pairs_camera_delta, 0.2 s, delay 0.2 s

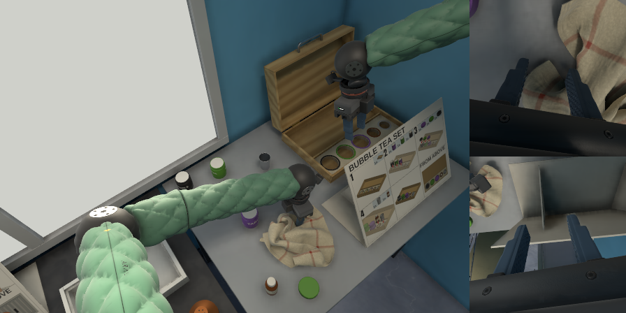R 334 -74 855, 26 72 64, 73 -58 36, 46. L 198 192 1010, 9 62 78, 39 70 -60, 46. Base. Camera 955, -10 -62 -78

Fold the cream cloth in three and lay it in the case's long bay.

R: position x=+0 y=+0 z=+0 | L: position x=+2 y=+11 z=+13 rotation rx=+0.2 ry=+0.0 rz=+0.0
